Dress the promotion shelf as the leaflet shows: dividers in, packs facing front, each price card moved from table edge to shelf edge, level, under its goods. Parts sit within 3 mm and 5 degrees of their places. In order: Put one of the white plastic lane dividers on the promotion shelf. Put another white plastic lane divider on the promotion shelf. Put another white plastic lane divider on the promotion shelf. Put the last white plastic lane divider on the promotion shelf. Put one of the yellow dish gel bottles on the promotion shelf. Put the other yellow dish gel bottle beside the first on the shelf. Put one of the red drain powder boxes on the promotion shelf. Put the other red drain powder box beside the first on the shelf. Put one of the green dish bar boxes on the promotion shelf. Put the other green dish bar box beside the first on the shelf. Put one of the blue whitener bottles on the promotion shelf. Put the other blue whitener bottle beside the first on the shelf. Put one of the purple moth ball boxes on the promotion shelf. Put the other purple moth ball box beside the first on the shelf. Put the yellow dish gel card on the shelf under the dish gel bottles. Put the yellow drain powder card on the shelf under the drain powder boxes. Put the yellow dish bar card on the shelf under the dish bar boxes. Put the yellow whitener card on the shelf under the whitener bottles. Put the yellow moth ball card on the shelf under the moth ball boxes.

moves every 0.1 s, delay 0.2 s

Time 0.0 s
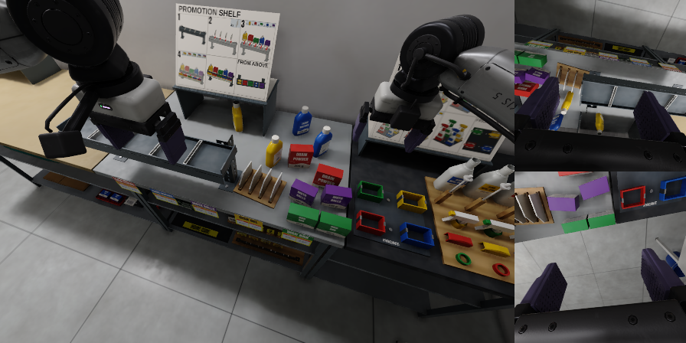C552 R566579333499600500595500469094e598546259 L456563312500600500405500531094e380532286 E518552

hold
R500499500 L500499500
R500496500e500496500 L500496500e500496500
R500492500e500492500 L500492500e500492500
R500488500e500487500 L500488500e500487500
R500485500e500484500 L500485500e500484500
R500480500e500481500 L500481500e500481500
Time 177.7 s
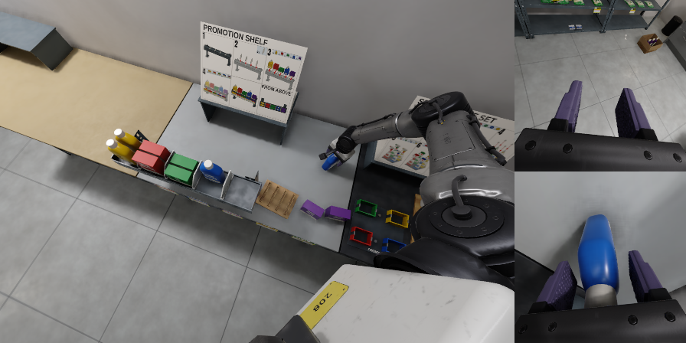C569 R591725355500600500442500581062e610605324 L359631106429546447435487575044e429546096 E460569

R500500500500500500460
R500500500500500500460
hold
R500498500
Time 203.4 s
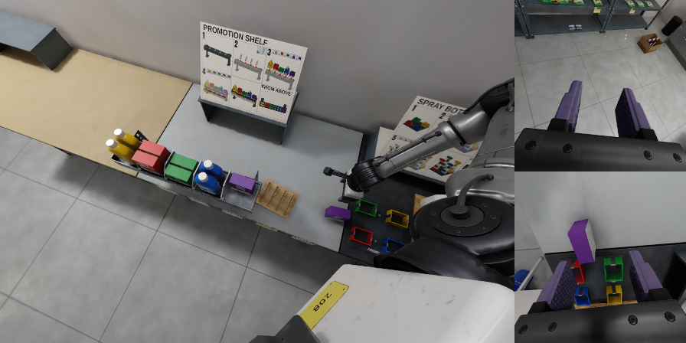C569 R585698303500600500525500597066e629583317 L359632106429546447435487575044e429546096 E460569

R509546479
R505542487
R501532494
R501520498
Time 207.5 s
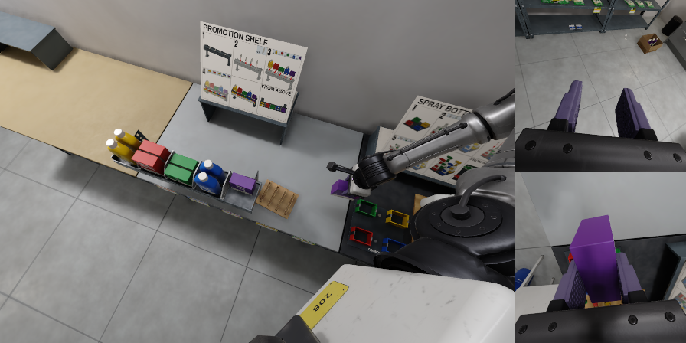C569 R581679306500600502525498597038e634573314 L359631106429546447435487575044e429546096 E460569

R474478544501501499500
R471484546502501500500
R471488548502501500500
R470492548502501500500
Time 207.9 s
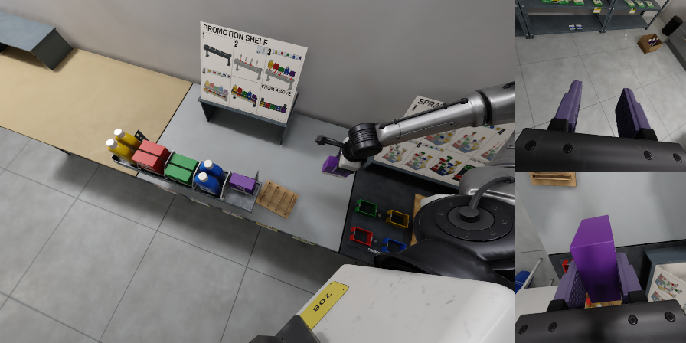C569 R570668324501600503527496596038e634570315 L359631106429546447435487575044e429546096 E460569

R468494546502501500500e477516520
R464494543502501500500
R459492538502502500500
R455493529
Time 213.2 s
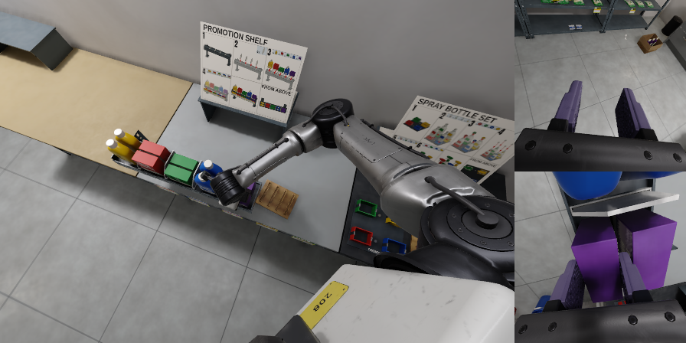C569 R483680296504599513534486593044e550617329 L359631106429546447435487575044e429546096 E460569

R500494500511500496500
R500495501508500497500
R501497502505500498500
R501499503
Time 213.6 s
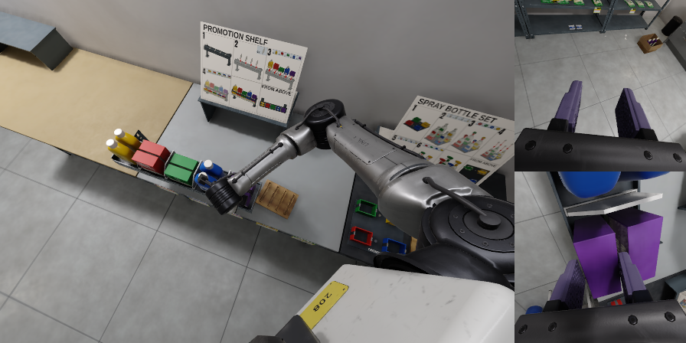C569 R483677296509596528532470590044e545617328 L359631106429546447435487575044e429546096 E460569

R502500505
R502500506
hold
R500499501
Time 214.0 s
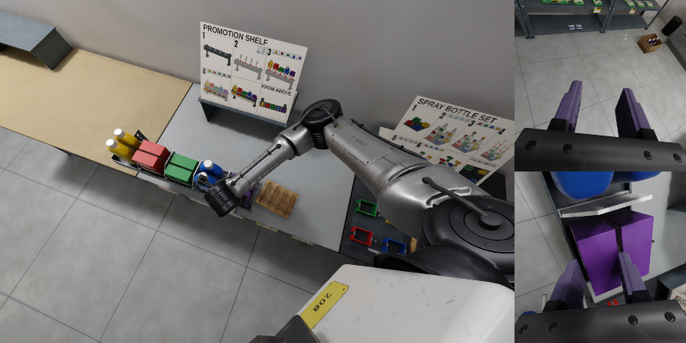C569 R483677297511594532532466589044e544617328 L359631106429546447435487575044e429546096 E460569

R499496498
R498491495
R497483492
R496475490
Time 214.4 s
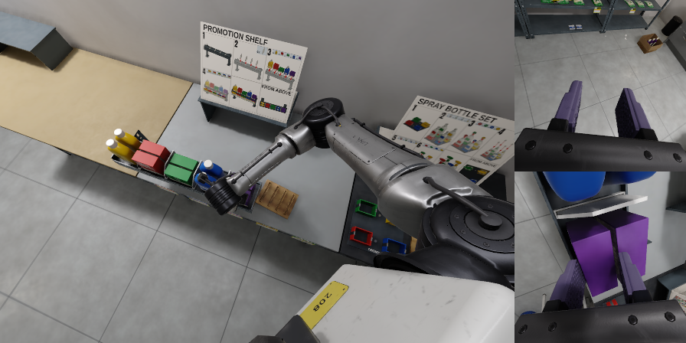C569 R483676298511594532532466589044e544616329 L359631106429546447435487575044e429546096 E460569

R496469490e488487504
R496468490e483477508
R497474491e483476508
R498482493e488483505
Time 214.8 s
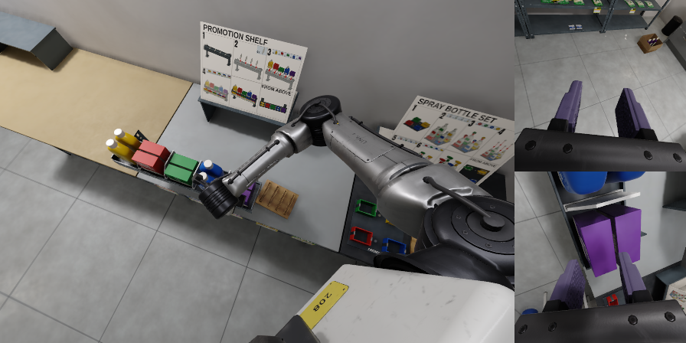C569 R482668295511594532532466589044e541613330 L359631106429546447435487575044e429546096 E460569

R499491496e494491502
hold
hold
hold
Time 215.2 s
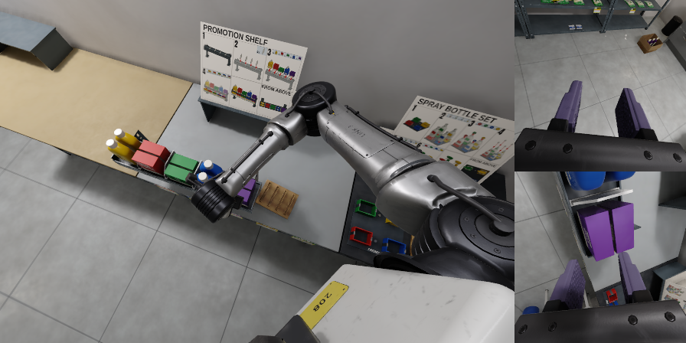C569 R481658292511594532532466588044e535606332 L359632106429546447435487575044e429546096 E460569

B499501498
B497505491
B493512479
B489519466
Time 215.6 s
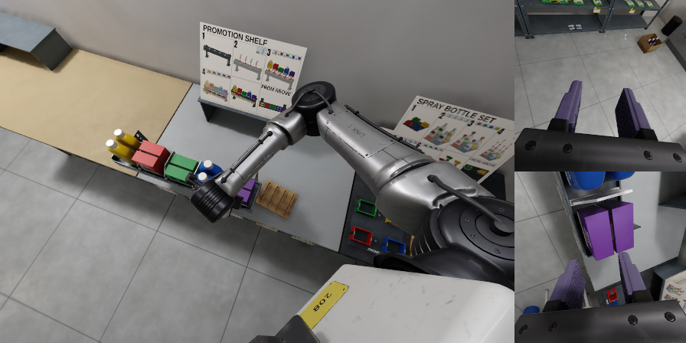C569 R481658292511594532532466588044e535606332 L359632106429546447435487575044e429546096 E460569

B484526455
B479532445
B475536436
B471538430
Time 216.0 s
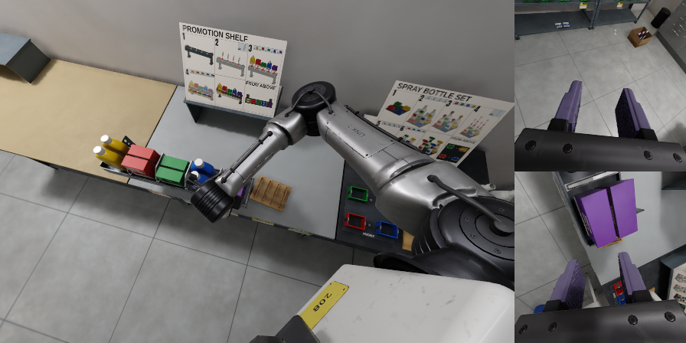C569 R481658292511594532532466589044e535606332 L359632106429546447435487575044e429546096 E460569

R500500500 B466539425
B462540422
B460538421
B459535422
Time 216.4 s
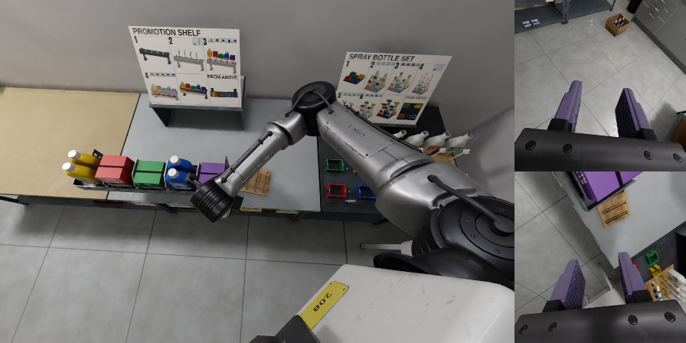C569 R481658292511594532532466589044e535606332 L359632106429546447435487575044e429546096 E460569

B460530426
B461525432
B465520439
B470516448
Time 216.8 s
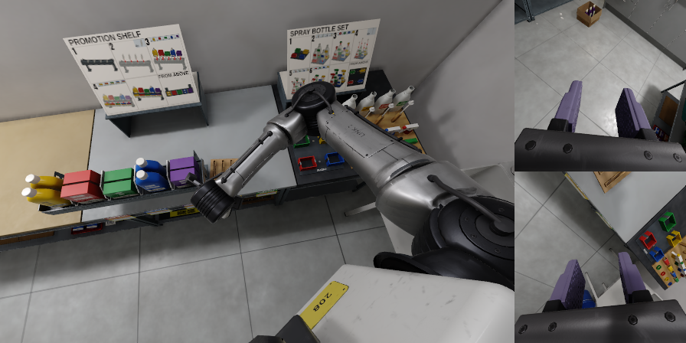C569 R481658291511594532532466589044e532606335 L359632106429546447435487575044e431546096 E460569

B476512459
B482507471
B489503483
hold
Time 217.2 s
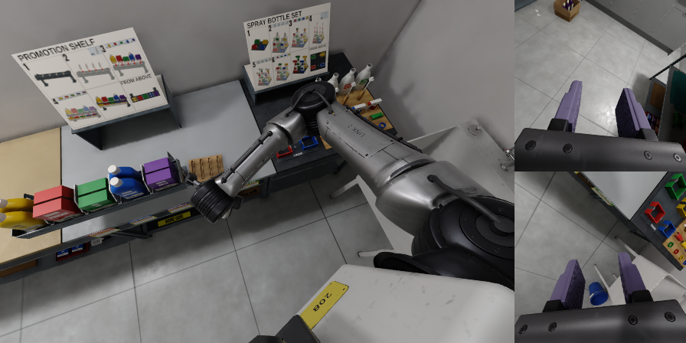C569 R481658291511594532532466589044e534606333 L359632106429546447435487575044e430546096 E460569

hold
hold
hold
hold
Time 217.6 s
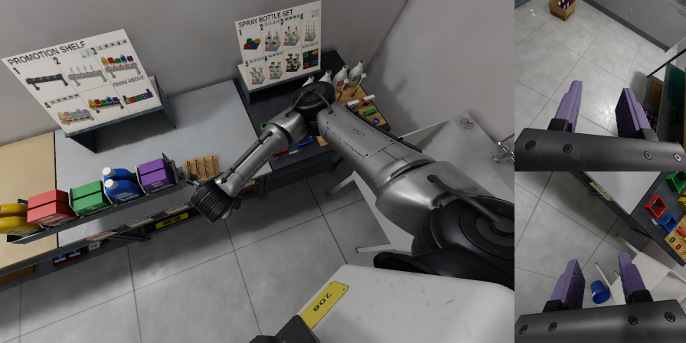C569 R481658292511594532532466589044e535606332 L359632106429546447435487575044e429546096 E460569

hold
R500501500 L500501500
R500504500e500504500 L500504500e500504500
R500508500e500508500 L500508500e500508500
R500511500e500511500 L500511500e501511500
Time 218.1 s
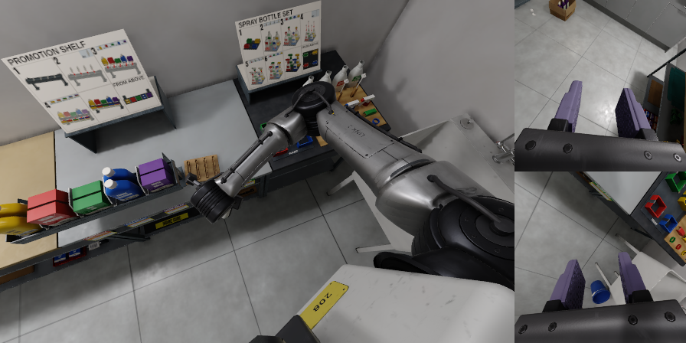C569 R481658292511594532532466589044e535606332 L359632106429546447435487575044e429546096 E460569

R500513500e500514500 L500513500e501514500
R500517500e500517500 L500517500e500517500
R500520500e500520500 L500520500e499520500
R500523500e500522500 L500523500e498522501
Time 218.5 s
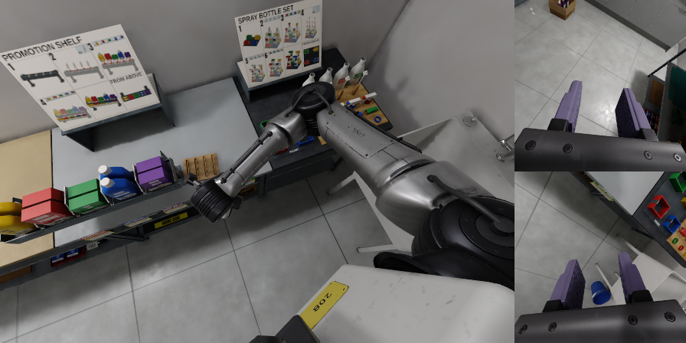C569 R481658292511594532532466589044e535605332 L359632106429546447435487575044e429545096 E460569

R500526500e500524499 L500526500e498524501
R500525500e501524499 L500525500e498524501
R500523500e500522499 L500523500e499522500
R500521500e500520500 L500521500e500521500
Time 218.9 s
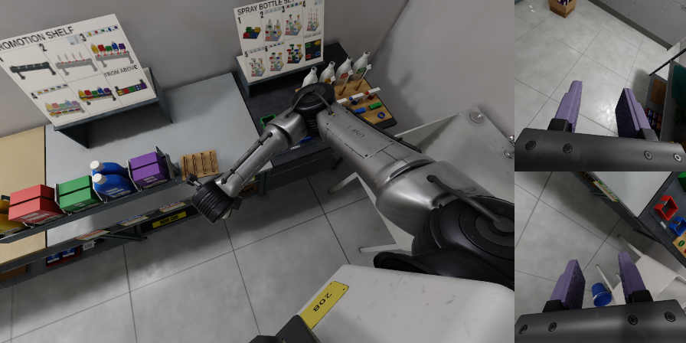C569 R481659292511594532532466588044e535606332 L359633106429546447435487575044e428547097 E460569

R500520500e500520500 L500521500e500520500
R500519500e500520500 L501519500e501519500
R500520500e500520500 L500519500e501520500
R500521500e500520500 L500521500e500521500
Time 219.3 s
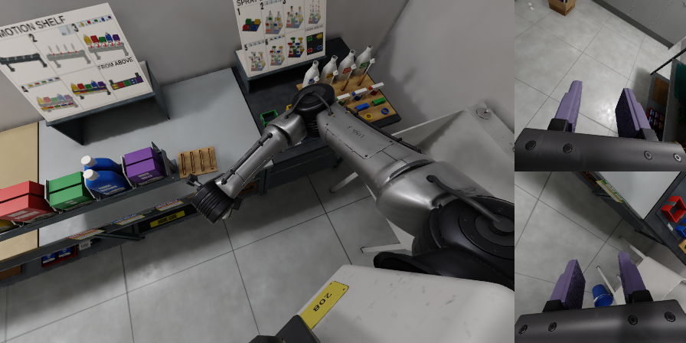C569 R481660292511594532532466589044e535606331 L359634106429546447435487575044e428546097 E460569

R500520500e500520500 L500521500e499521500
R500519500e500520500 L500520500e500519500
R500519500e500520500 L500519500e501519500
R500520500e500520501 L500519500e501520500
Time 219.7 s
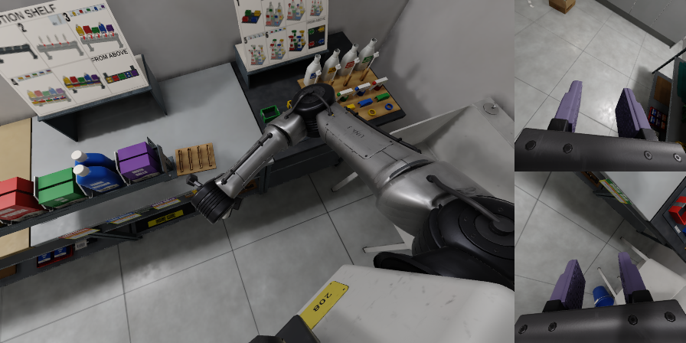C569 R481660292511594532532466588044e535606331 L359634106429546447435487575044e428546097 E460569

R501521500e500521500 L500521500e501521500
R500521500e500522500 L500522500e500522500
R500522500e500522500 L500522500e500522500
R500522500e500522500 L500521500e500521500
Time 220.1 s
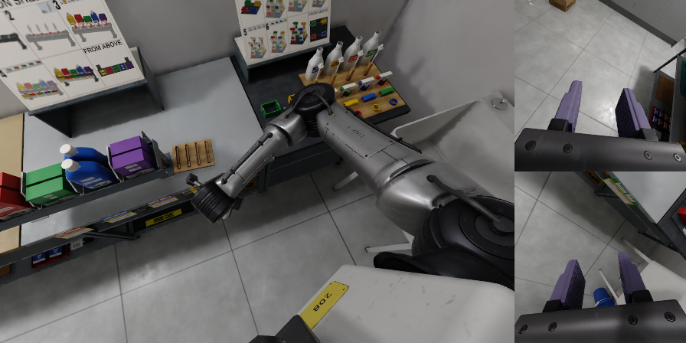C569 R481660292511594532532466589044e535606332 L359633106429546447435487575044e428546097 E460569

R500523500e500522500 L500522500e500522500
R500522500e500522500 L500522500e500522500
R500523500e500522500 L500523500e500523500
R500521500e500522500 L500522500e500522500
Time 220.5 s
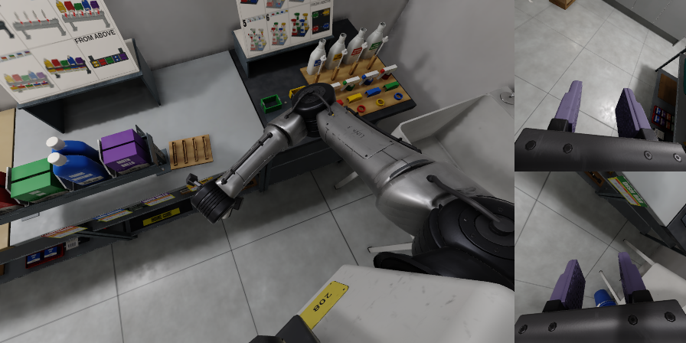C569 R481660292511594532532466589044e536606332 L359633106429546447435487575044e428546097 E460569

R500522500e500522500 L500522500e500522500
R500521500e500522500 L500521500e500521500
R500522500e500522500 L500522500e500522500
R500522500e500522500 L500522500e500522500
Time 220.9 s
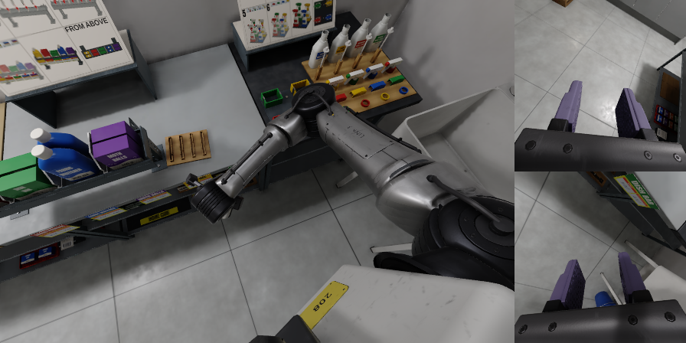C569 R481660292511594532532466589044e536606332 L359633106429546447435487575044e428546097 E460569

R500521500e500521500 L500521500e501522500
R500521500e500521500 L500521500e500521500
R500521500e500521500 L500521500e500521500
R500522500e500521500 L500521500e500521500
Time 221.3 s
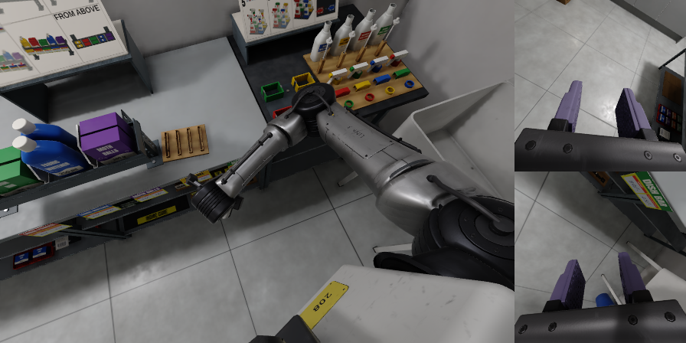C569 R481660292511594532532466589044e535606332 L359633106429546447435487575044e428546097 E460569

R500521500e500521500 L500521500e500521500
R500521500e500521500 L500522500e500521500
R500520500e500521500 L500520500e501521500
R500521500e500522500 L500521500e500521500
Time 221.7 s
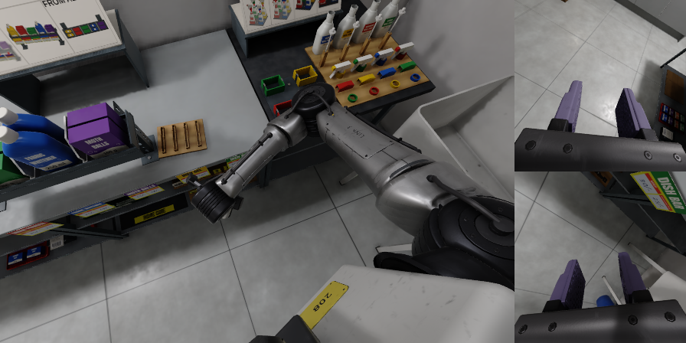C569 R481660292511594532532466588044e535606332 L359633106429546447435487575044e428546097 E460569

R500522500e500522500 L500522500e500522500
R500522500e500522500 L500523500e500522500
R500522500e500522500 L500522500e500522500
R500521500e500521500 L500520500e501521500
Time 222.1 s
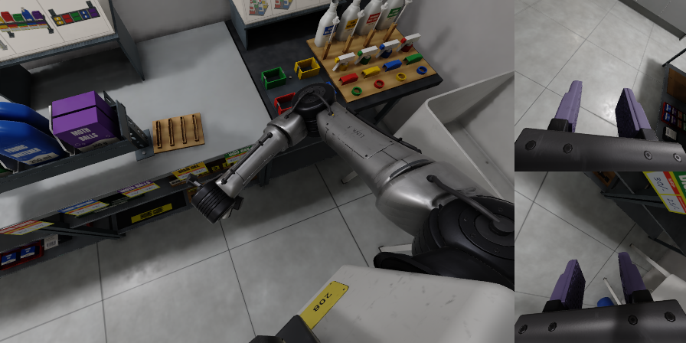C569 R481660292511594532532466589044e536607332 L359633106429546447435487575044e428547097 E460569

R500519500e500520501 L500518500e502520499
R500515500e499518501 L500515500e504518498
R500511500e499514501 L500512500e503514499
R500508500e500509500 L500508500e501509500
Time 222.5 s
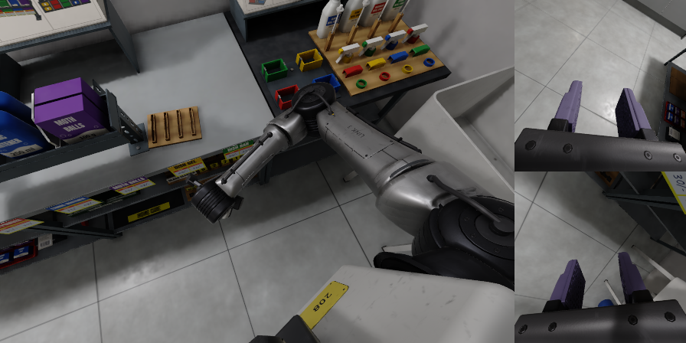C569 R481659292511594532532466589044e535605332 L359632106429546447435487575044e428546097 E460569

R500505500 L500505500e500504500
hold
hold
hold
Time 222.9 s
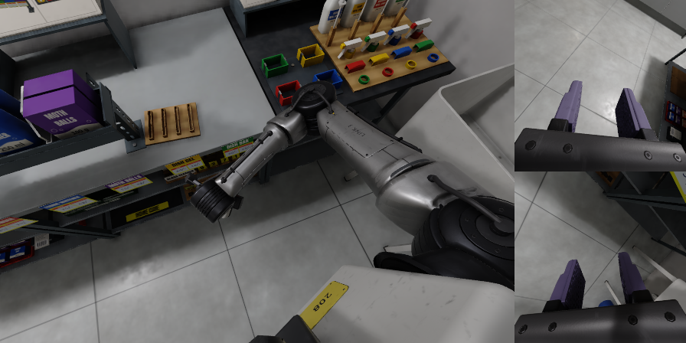C569 R481658292511594532532466589044e535606332 L359631106429546447435487575044e429546096 E460569

hold
R500502500 L500502500
R500507500e500506500 L500507500e499507500
R500515500e500515500 L500515500e500515500
R500523500e500522500 L500523501e499522500
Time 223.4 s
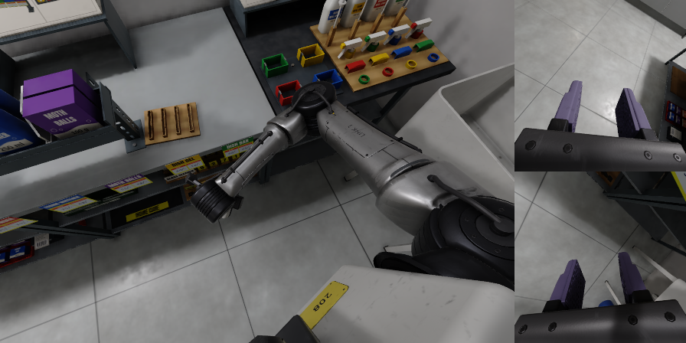C569 R481658292511594532532466589044e535606332 L359632106429546447435487575044e429546096 E460569

R500527500e500525499 L500527500e497525501
R500527500e500524499 L500526500e497524501
R500523500e500522500 L500523500e499522500
R500521500e500521500 L500521500e500522500
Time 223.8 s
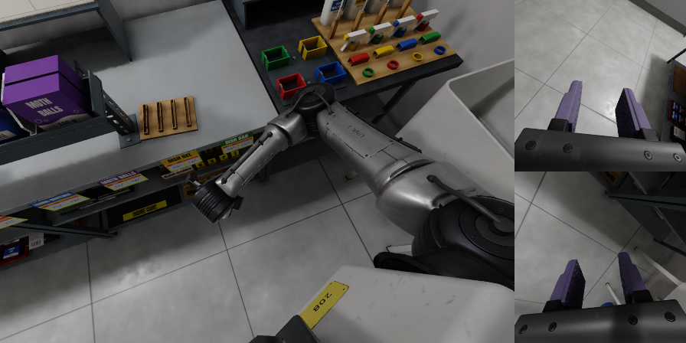C569 R481660292511594532532466589044e535605332 L359633106429546447435487575044e428545097 E460569

R500519500e500520500 L500520500e501520499
R500514500e499518501 L500515500e504517499
R500506500 Le503509499
hold
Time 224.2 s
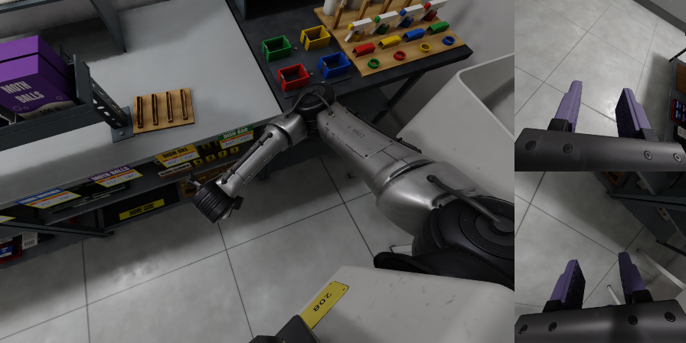C569 R481659292511594532532466589044e536606332 L359633106429546447435487575044e428546097 E460569

hold
hold
hold
E503499
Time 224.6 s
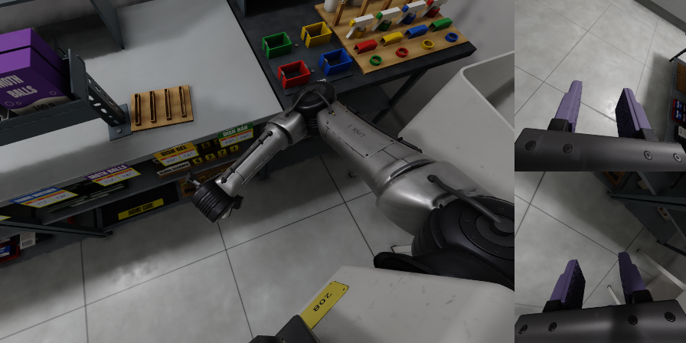C569 R481658292511594532532466589044e535606332 L359632106429546447435487575044e429546096 E460569

E521490
E551475
E586457
E613443
E626436
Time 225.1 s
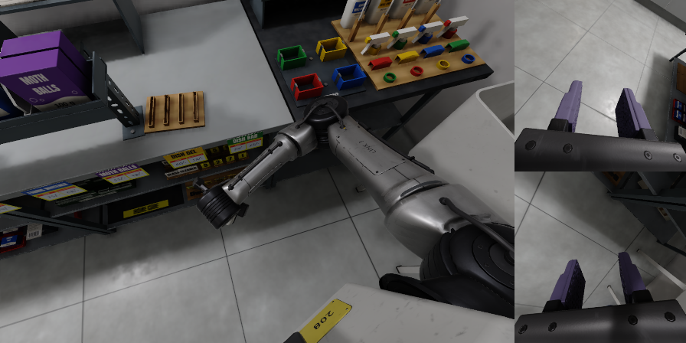C565 R487659293515594531542466584044e546607326 L344633122423546455444487582044e413547105 E466566

E622438
E601449
E567467
hold
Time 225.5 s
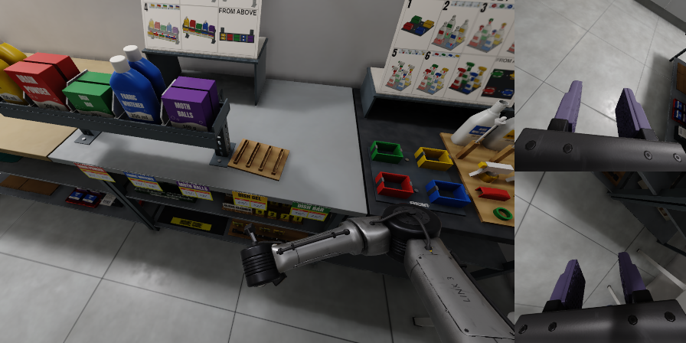C551 R517663288528594520578466553044e585611288 L309637209411546499492487599044e360551160 E496551

hold
hold
hold
hold
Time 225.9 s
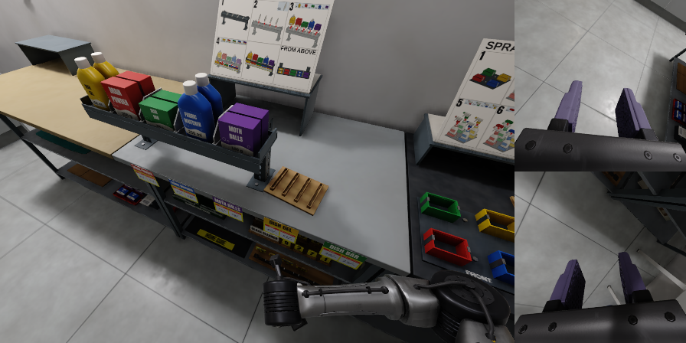C546 R526665283531594514586466539044e593613272 L308639241412546514509487599044e350553184 E506546

hold
R500491500500500500484e500489506
R499480501501499501500e501476511
R498472503503497505500e507464512
R497470504506495510500e514468505
R497475504508493514500e520480496
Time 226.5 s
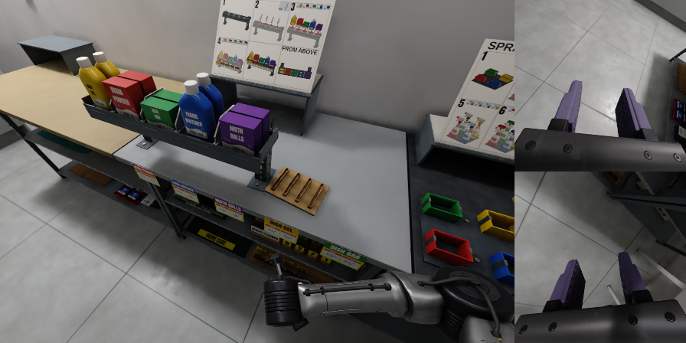C546 R526662283531594515586466539044e594608274 L308638242412546514509487599044e350553185 E506546

R496481504509492515500e523489491
R495484505509492515500
R494485507509492515500e522503485
R493487509510492515500e521508483
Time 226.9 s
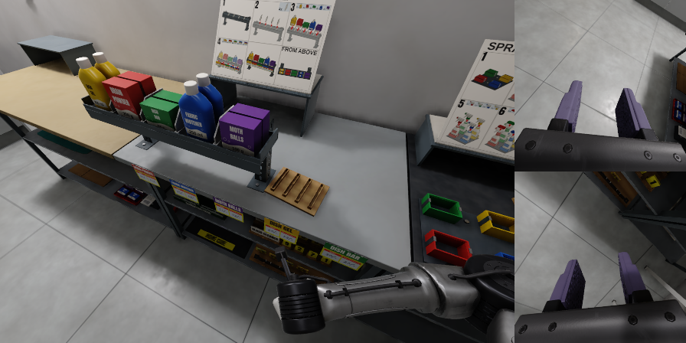C546 R525650285511596527587477544044e601598273 L308639242413546514509487599044e350553185 E506546

R493489510510493515500e519506484
R491494512510493515500
R491500514510492515500
R491504514511492515500
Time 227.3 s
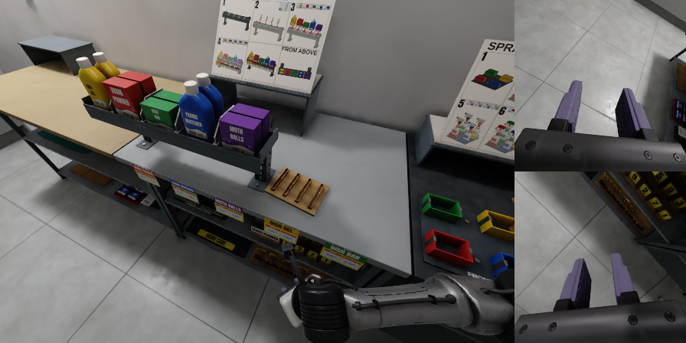C546 R522644288487591540585490551028e610599267 L308638242412546514509487599044e350553184 E506546

R492506512511492515500
R492508511511492514500
R493509510511493514500
R493510510511493515500 L500500500
